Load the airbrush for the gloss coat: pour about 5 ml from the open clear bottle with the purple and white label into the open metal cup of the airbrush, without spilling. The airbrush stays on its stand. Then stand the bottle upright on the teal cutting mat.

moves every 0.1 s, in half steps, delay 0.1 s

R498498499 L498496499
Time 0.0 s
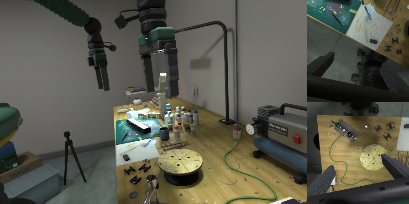C511 R507516362500600500454500589110e451424313 L446517444500600500546500411110e391416398

B502502501
B507509505
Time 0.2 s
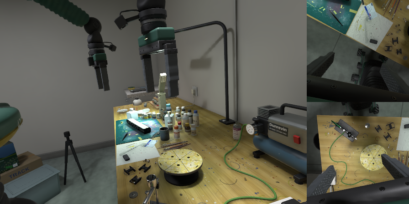C511 R508516363500600500453500588110e451424313 L446517445500600500547500411110e391416399

B513518510
B520526515
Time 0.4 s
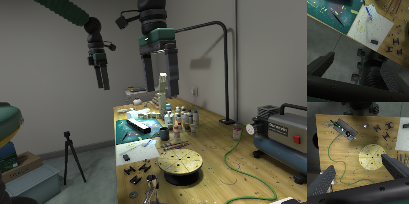C511 R508516367500600501452499588110e452424319 L445516448500600501548501412110e391416404

R496498515 L496506515 B526533519
B530540522
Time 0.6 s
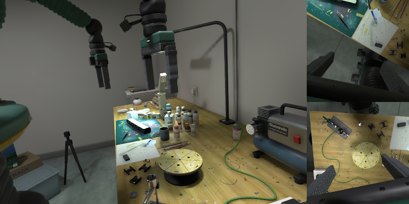C511 R508516381500600500450500586110e454425330 L443517460500600501550501413110e390416413

B534546525
B537549528
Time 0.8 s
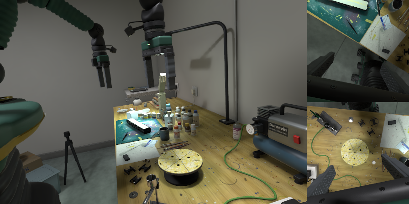C511 R508516399500600500446500584110e455425346 L440517476500600500553500415110e389416427

B539551529
B539551529
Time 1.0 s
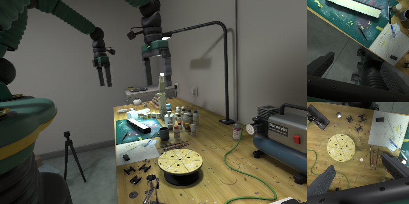C511 R506516425500600500442500581110e457424364 L434517498500600500558500419110e386416441

B538551529
B536549528
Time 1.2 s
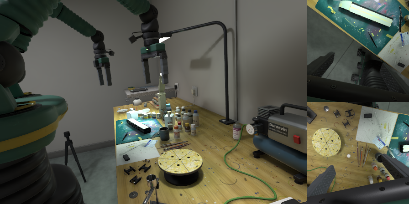C511 R504516445500600500438500579110e457424381 L429518514500600500562500421110e383416455

B534545526
B530540523
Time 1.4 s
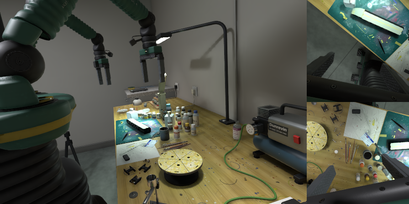C511 R501516462500600499435501576110e457424397 L423518529500600500565500424110e380416468

B526534519
B520526515
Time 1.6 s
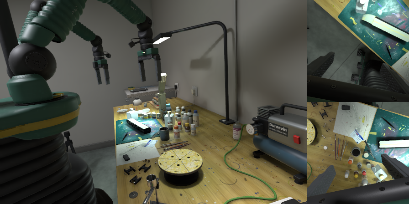C511 R498516475500600499433501574110e456424410 L418518539500600499567499426110e377416478

B514517511
B507509506
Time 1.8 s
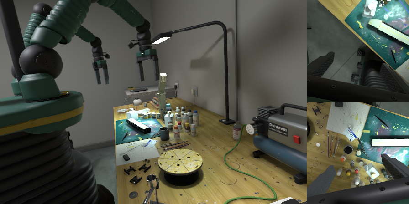C511 R497516481500600499432501573110e456424416 L416518544500600499568499427110e376416483

hold
hold
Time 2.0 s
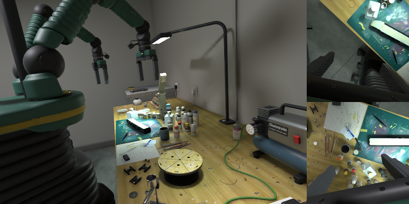C511 R497516481500600499432501573110e456424417 L416518544500600500568500427110e375416484

hold
hold
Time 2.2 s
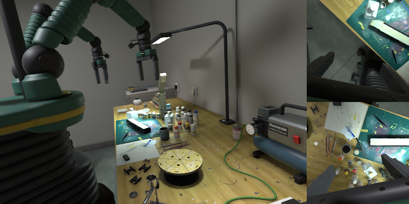C511 R498516479500600500432500573110e456424417 L417517542500600500568500427110e375416484

hold
hold
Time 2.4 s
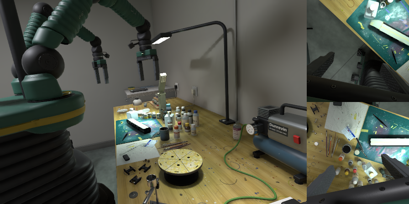C511 R498516480500600500432500573110e456424417 L417517543500600500568500427110e375416484

hold
hold
